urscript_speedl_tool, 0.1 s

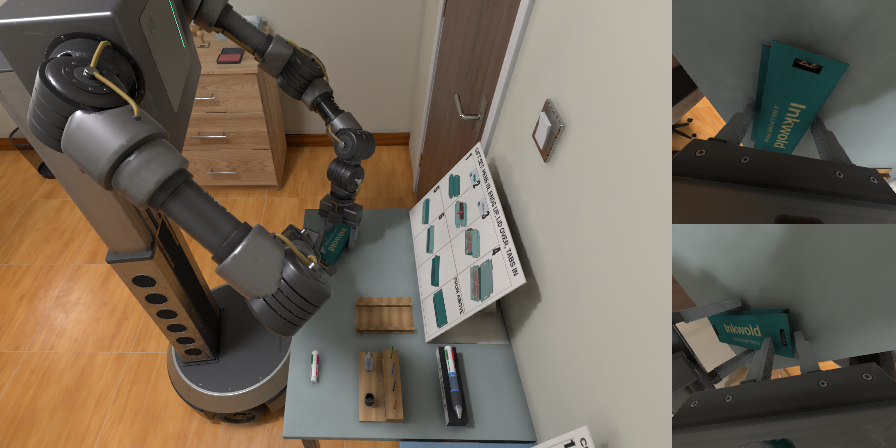R -77 893 661, 22 86 47, -38 52 -77, 30. L -28 903 734, -13 97 -22, 90 3 -43, 78. Camera 923, -3 75 66, 100 3 0

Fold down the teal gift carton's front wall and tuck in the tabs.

speedl(in_tool([0.000, 0.000, 0.000, 0.00, 0.00, 0.00]), a=5) # right
rq_move(190) # right
speedl(in_tool([0.010, 0.001, 0.001, 0.00, 0.00, 0.00]), a=5) # left
rq_move(74) # left
